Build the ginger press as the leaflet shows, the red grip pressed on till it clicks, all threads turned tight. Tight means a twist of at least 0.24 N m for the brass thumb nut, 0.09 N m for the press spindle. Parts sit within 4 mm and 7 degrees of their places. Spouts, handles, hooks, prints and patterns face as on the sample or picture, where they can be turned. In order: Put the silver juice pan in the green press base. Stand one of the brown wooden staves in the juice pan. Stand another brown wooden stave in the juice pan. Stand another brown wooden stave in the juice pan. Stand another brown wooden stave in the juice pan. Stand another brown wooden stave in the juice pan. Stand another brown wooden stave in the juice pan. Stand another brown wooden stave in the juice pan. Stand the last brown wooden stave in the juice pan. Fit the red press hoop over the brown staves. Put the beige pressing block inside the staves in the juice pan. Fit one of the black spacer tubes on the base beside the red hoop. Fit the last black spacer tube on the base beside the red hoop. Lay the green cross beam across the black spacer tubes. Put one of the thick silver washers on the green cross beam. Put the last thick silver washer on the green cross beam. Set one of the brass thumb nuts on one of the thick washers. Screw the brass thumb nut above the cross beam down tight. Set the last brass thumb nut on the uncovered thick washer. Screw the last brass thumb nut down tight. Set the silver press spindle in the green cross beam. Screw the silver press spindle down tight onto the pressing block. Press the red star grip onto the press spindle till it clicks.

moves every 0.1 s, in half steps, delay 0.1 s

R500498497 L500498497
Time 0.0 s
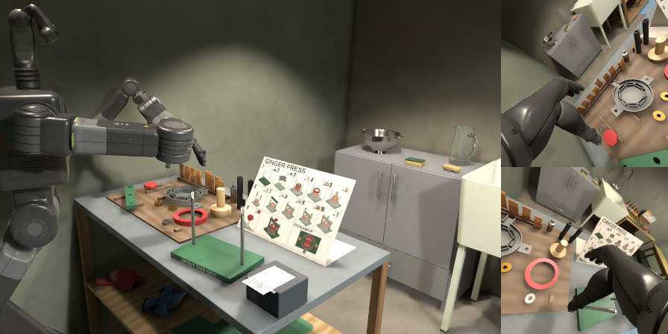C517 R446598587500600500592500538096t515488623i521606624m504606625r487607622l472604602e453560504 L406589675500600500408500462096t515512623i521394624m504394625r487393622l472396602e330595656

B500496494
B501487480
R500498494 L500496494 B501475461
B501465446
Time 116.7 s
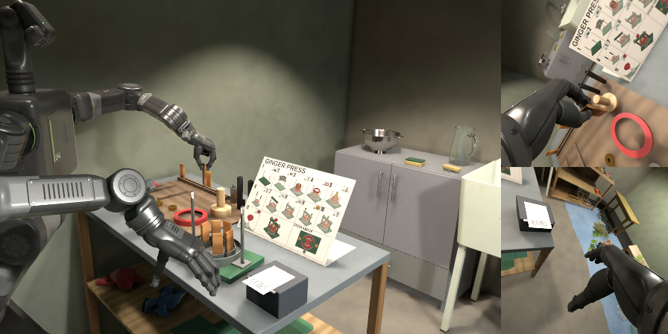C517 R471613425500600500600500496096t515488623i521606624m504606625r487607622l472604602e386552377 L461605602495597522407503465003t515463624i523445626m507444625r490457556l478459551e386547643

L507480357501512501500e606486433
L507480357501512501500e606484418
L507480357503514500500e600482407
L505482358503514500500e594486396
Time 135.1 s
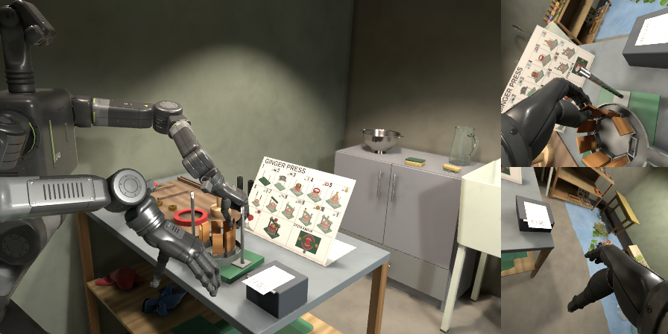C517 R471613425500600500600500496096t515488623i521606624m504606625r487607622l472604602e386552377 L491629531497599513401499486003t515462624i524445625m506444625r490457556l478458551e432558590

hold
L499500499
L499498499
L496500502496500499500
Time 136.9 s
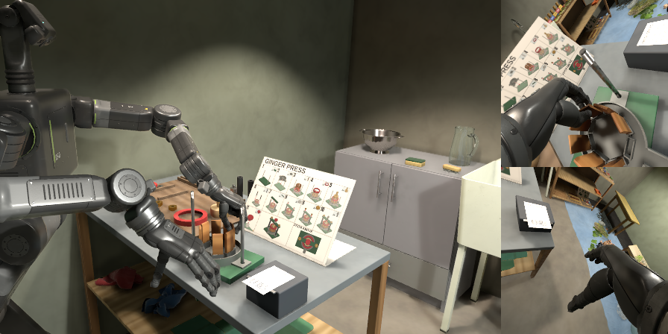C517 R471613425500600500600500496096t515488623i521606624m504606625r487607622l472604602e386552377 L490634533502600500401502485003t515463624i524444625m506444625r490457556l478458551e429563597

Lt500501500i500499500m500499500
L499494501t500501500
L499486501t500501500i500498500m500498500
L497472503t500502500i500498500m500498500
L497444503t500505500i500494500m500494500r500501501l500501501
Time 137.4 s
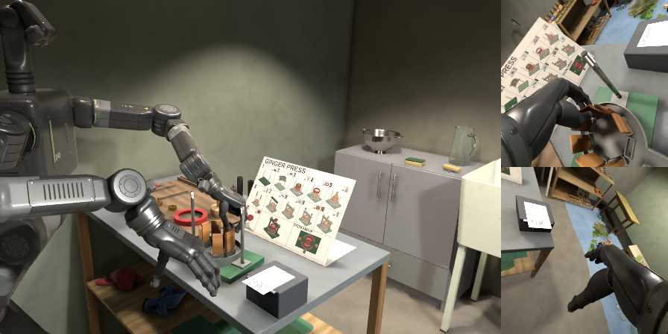C517 R471613425500600500600500496096t515488623i521606624m504606625r487607622l472604602e386552377 L490633533502600500401502485008t515465624i524443625m506442626r490457556l478458551e429562598

L496422510t500507500i500493500m500493500r500501502l501503503e498458517
L491420533500496500500t500505500r500502506l501502506e489452534
L484436563500490500500r500501504l501501504e479458551
L478460598499484501500r500502506e463472573
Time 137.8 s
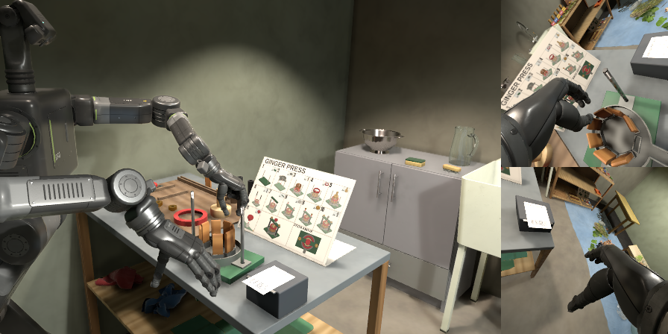C517 R471613425500600500600500496096t515488623i521606624m504606625r487607622l472604602e386551377 L489619537503600501401503483021t515471624i524436625m506435626r490458560l478460555e428555601

L473478621499482501500r500501505l500500502e448482589
L468490635499478501500e438490590
L466492637500478500500e433494585
L468490638500478500500r500500501l501500502e427494579
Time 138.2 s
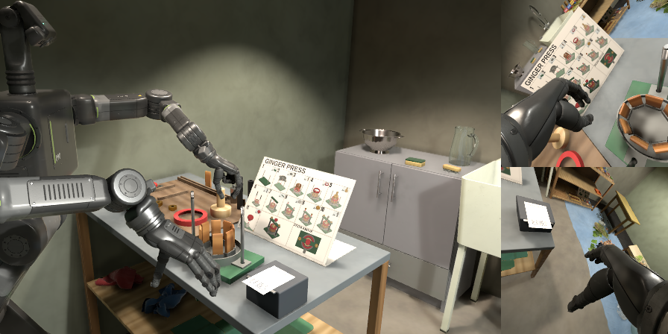C517 R471613425500600500600500496096t515488623i521606624m504606625r487607622l472604602e386552377 L484615561502600500405502470022t515472624i524435625m506435626r490460565l478460557e419551618

L468496638501478501500e424496574
L469492636501478501500e422490567
L468494638500478503500e415496563
Re500498500 L469492636499478501500e415496554
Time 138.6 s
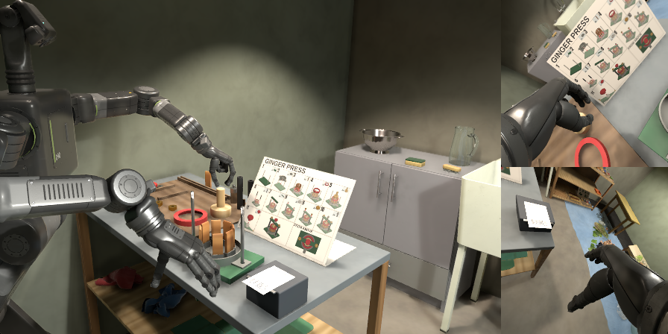C517 R471613425500600500600500496096t515488623i521606624m504606625r487607622l472604602e386552377 L478614588502600501410502456022t515472624i524435625m506435626r490460566l479460559e403550633

L469496639500478500500e415498549
L468510635500478500500e420506540
L470508635500478500500e429504531
L470520632500480500500e435504524
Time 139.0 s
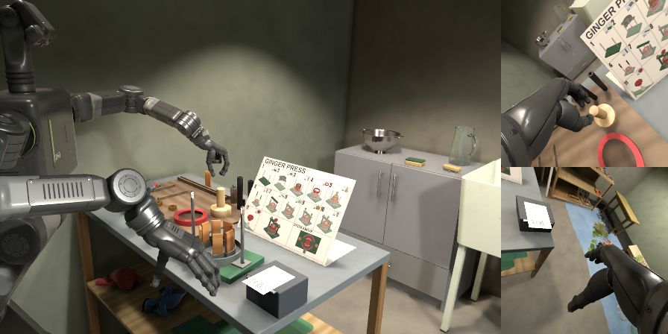C517 R471613425500600500600500496096t515488623i521606624m504606625r487607622l472604602e386552377 L471614615502600500418501443022t515472624i524435625m506435626r490460566l479460559e386550643

L470528632500480500500
L470530629500480500500
L470532632501478501500
L472528631500478500500
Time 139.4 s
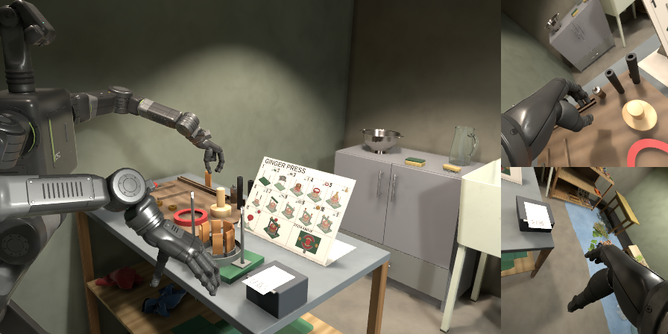C517 R471613425500600500600500496096t515488623i521606624m504606625r487607622l472604602e386551377 L465620642501600500427501432022t515472624i524435625m506435626r490460566l479460559e374551647

L472530631500478500500
L470530629500480500500
L470528629501480501500e493502502
L472528625500478500500e501502499
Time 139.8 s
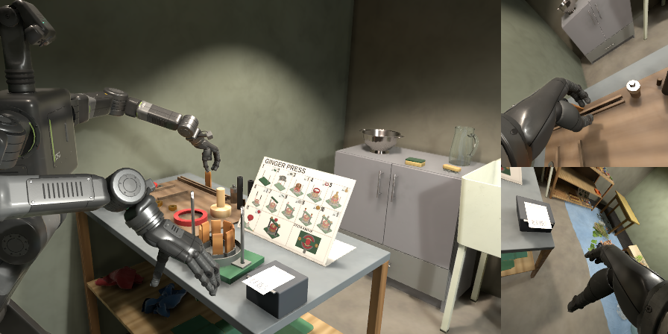C517 R471613426500600500600500496096t515488623i521606624m504606625r487607622l472604602e386551377 L459626668500600500437500422022t515472624i524435625m506435626r490460566l479460559e368553648

L474526617500480500500l500501501e516504498
L479522591500484500500
L487512560503490500500
L495502528
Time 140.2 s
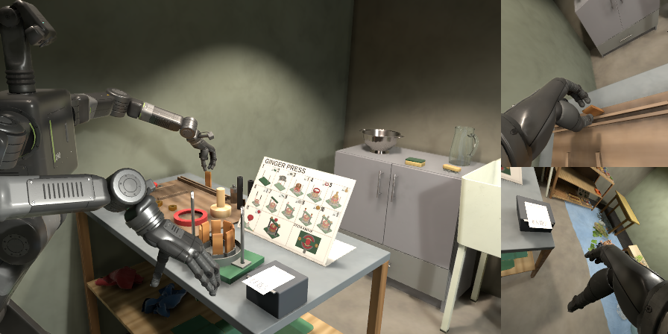C517 R471613426500600500600500496096t515488623i521606624m504606625r487607622l472604602e386552377 L454631689500600499448499415022t515472624i524435625m506435626r490460566l479461560e370554648

hold
hold
hold
hold
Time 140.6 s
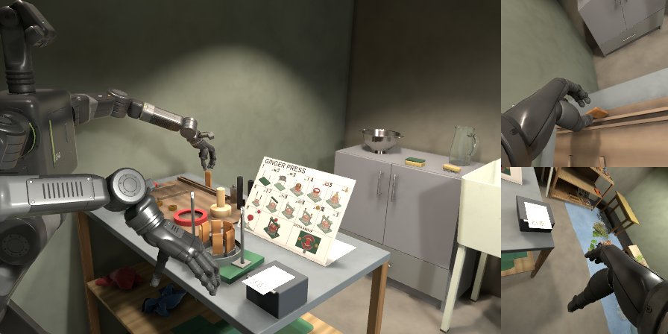C517 R471613426500600500600500496096t515488623i521606624m504606625r487607622l472604602e386552377 L454631691500600500448500414022t515472624i524435625m506435626r490460566l479461560e371554648

hold
hold
L501500496
hold
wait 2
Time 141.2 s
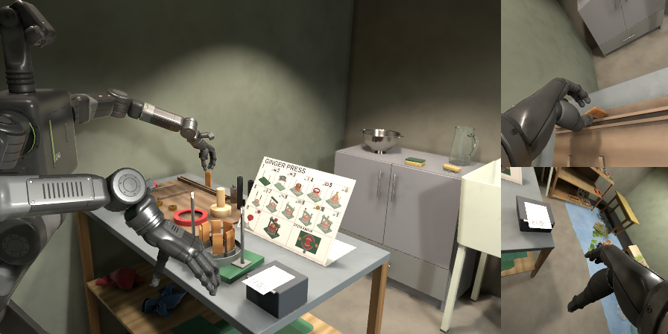C517 R471613426500600500600500496096t515488623i521606624m504606625r487607622l472604602e386552377 L454631691500600500448500414022t515472624i524435625m506435626r490460566l479461560e371554648

L500508500
L500516500
L500528500
L500532500
L500528500
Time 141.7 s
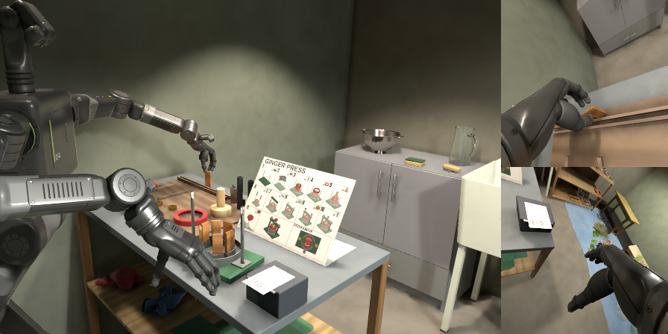C517 R471613426500600500600500496096t515488623i521606624m504606625r487607622l472604602e386552377 L454635691500600500448500414022t515472624i524435625m506435626r490460566l479461560e372555647

L500516500
hold
hold
hold
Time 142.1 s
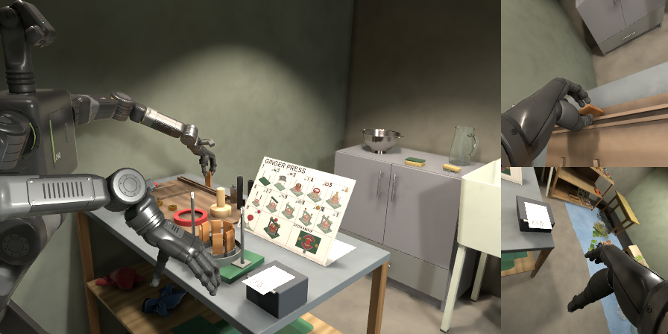C517 R471613426500600500600500496096t515488623i521606624m504606625r487607622l472604602e386552377 L454639691500600500448500414022t515472624i524435625m506435626r490460566l479461560e374557647

hold
Lt500497500i499502500m500503500
Lt500495500i499504500m500506500
Lt500495500
Lt500495500i500504500m500506500
Lt500495500i500504500m500506500
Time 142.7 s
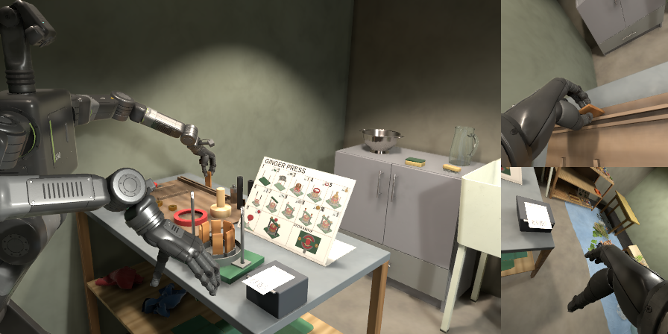C517 R471613426500600500600500496096t515488623i521606624m504606625r487607622l472604602e386552377 L454639691500600500448500414014t515468624i523438625m506440626r490460566l479461560e374557647

Lt500496500i500504500m500506500
Lt500495500i500505500m500506499
Lt500500499i500505500m500501499
Lt501494498i500502499m500503498
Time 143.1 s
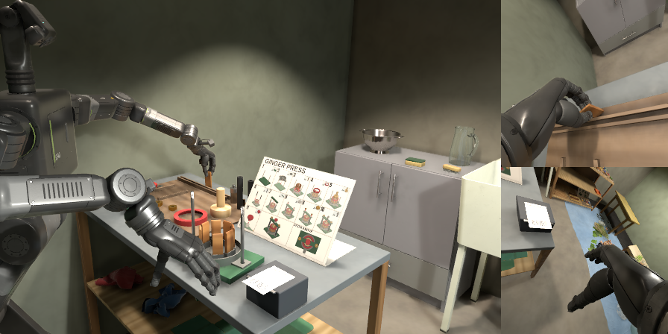C517 R471613426500600500600500496096t515488623i521606624m504606625r487607622l472604602e386552377 L454639691500600500448500414006t515465625i524442626m506445626r490460566l479461560e374557647

Lt501485495i499504498m499507497r500500498l501499498
Lt503477491i498506496m499510495r500500497l501500497
Lt502477491i498508496m499511494
Li498510496m499512494r500500497l501500497
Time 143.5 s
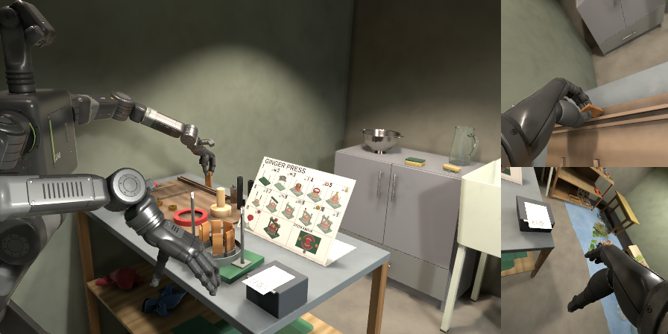C517 R471613426500600500600500496096t515488623i521606624m504606625r487607622l472604602e386552377 L454639691500600500448500414004t515463624i524443625m506445626r490460564l479461558e373557647

L499488499t502480492r500500497
L500472497l501500497
L500444497r500500497l500500498
L501424487
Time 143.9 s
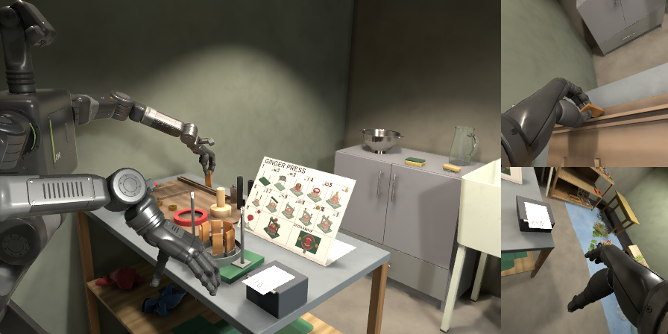C517 R471613426500600500600500496096t515488623i521606624m504606625r487607622l472604602e386552377 L454637691500600500449500414003t515463624i523443625m505445626r490460561l480461555e372556647

L502420463499502499500t502479492r500499497l500499498
L506432431
L508456397499502499500
L511472372497502497500r499499498l500499499
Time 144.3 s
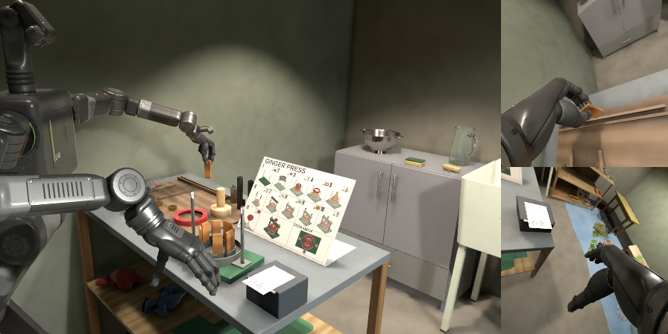C517 R471613426500600500600500496096t515488623i521606624m504606625r487607622l472604602e386552377 L455623685501600500448500415003t515463624i523443625m505446626r491459558l479460553e366552649

L511484361497502497500e499490501
L511484355497502497500
L511484355499504499500t501479492r500498499l500499499
L511486355499504499500
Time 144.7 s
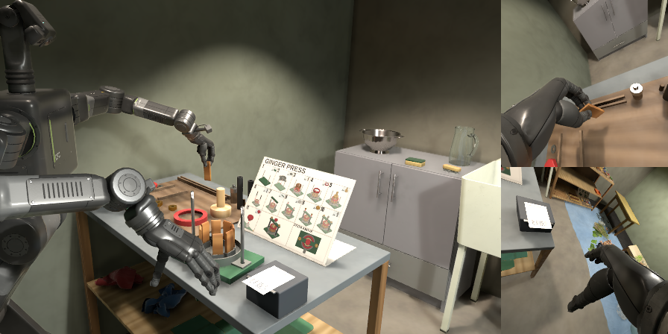C517 R471613426500600500600500496096t515488623i521606624m504606625r487607622l472604602e386552377 L457618658503600499447501415003t515463624i523443625m505446626r490459556l479459552e365551649

L511484358497502497500
L511484358497502497500e561494486
L511484355497504497500e573492479
L511486358e580496474
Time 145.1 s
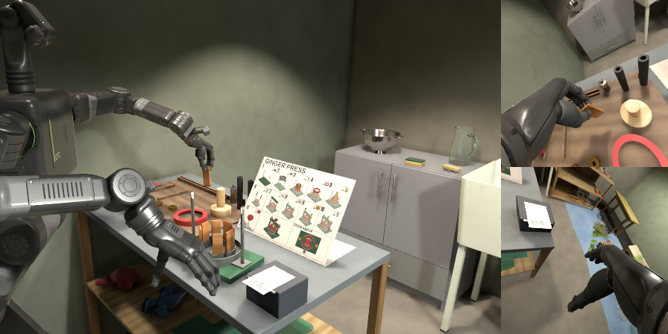C517 R471613425500600500600500496096t515488623i521606624m504606625r487607622l472604602e386552377 L459615630505600498445501416003t515463624i523443625m505445626r490457556l478458551e374551647

L511486358499502499500e588500466
L511486358497502497500e597500454
L511484358498504496500e601494444
L508486358e605500431
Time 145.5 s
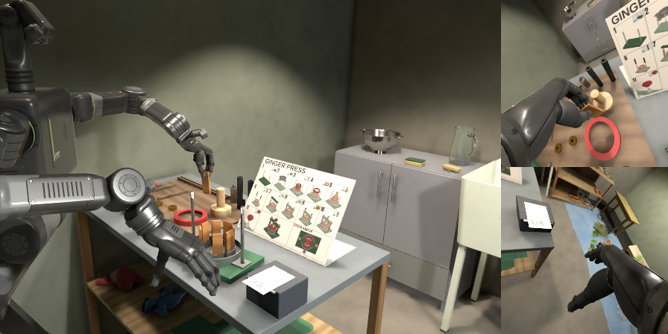C517 R471613425500600500600500496096t515488623i521606624m504606625r487607622l472604602e386551377 L462612602508600497444502417003t515463624i523443625m505445626r490457556l478458551e392550640

L510482360497504497500e600500421
L510482360e598500409
L510486363497502497500e591502402
L510484360498504496500e587488389
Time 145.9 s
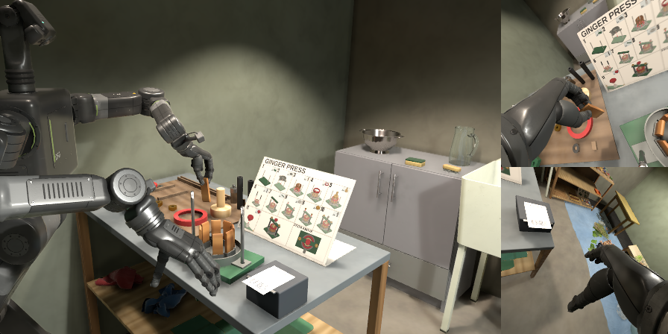C517 R471613425500600500600500496096t515488623i521606624m504606625r487607622l472604602e386551377 L464610573509599496442502418003t515463624i523443625m505445626r490457556l478458551e412550625

L510484360e578464381
L508484361497504497500e569454370
L508486364497502497500e552468373
L507494374497502497500
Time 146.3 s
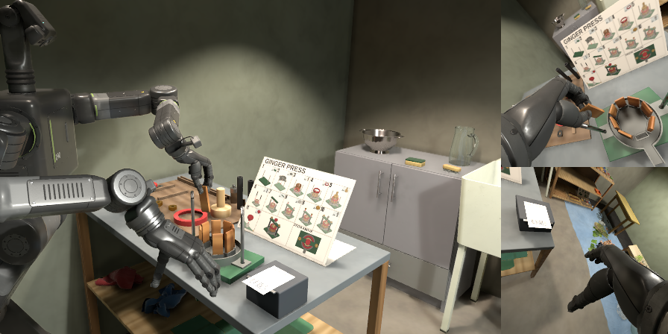C517 R471613425500600500600500496096t515488623i521606624m504606625r487607622l472604602e386552377 L467606541512599495440503420003t515463624i523443625m505445626r490457556l478458551e430543596

L505524399499502499500
L503556433499502499500
L501584467
L500592492e504552473
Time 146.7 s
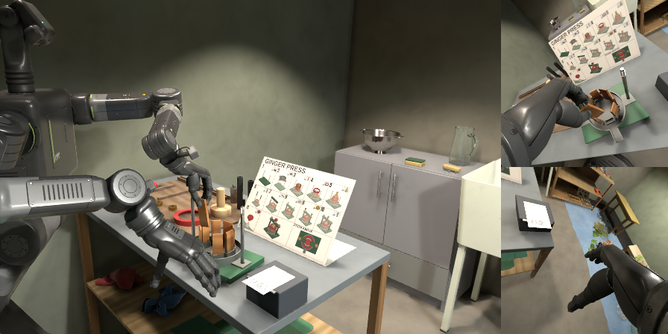C517 R471613425500600500600500496096t515488623i521606624m504606625r487607622l472604602e386552377 L468611524512599494440503420003t515463624i523443625m505445626r490457556l478458551e434548582

L499572501
L499546504
L497520503
hold
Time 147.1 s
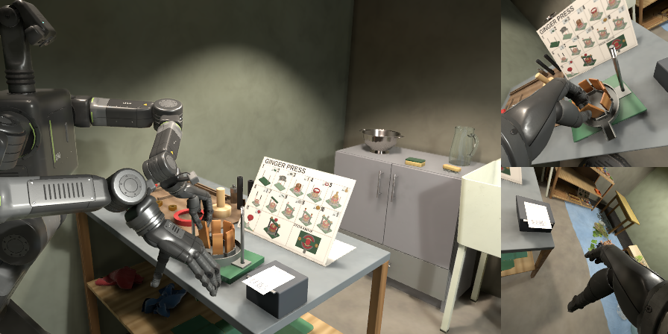C517 R471613425500600500600500496096t515488623i521606624m504606625r487607622l472604602e386552377 L468626522513599494440503420003t515463624i523443625m505445626r490457556l478458551e435556579

L499498501
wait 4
L497496503
L496496504
Lt500480492
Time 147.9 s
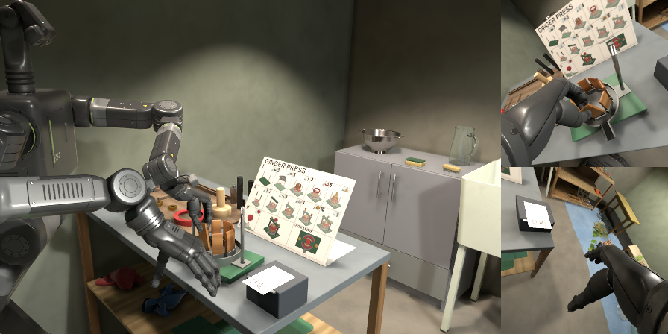C517 R471613425500600500600500496096t515488623i521606624m504606625r487607622l472604602e386552377 L468627522513599494439503420003t515463624i523443625m505445626r490457556l478458551e435557579

hold
hold
L500502503504514498500
L502506504506524500500
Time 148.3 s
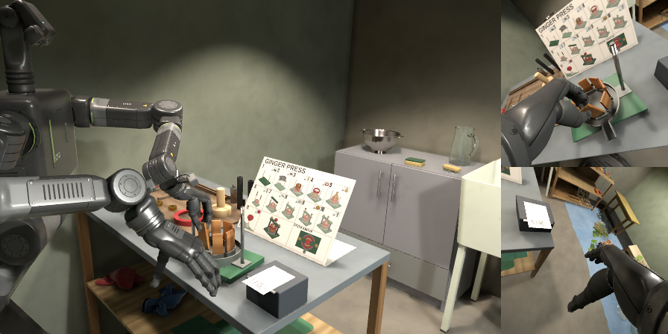C517 R471613425500600500600500496096t515488623i521606624m504606625r487607622l472604602e386552377 L468627523513599494440503420003t514463624i523443625m505445626r490457556l478458551e435556579

L502508504504520498500
L500506503
L499506501
L499504501
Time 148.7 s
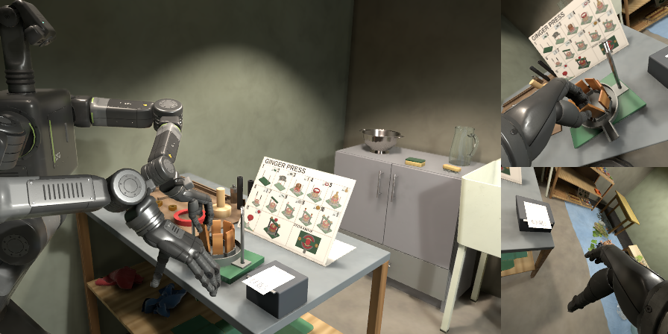C517 R471613425500600500600500496096t515488623i521606624m504606625r487607622l472604602e386552377 L468628523513599495431505428003t514463624i523443625m505445626r490457556l478458551e434556581

L497502503
L496500504
hold
L496500504501500501500
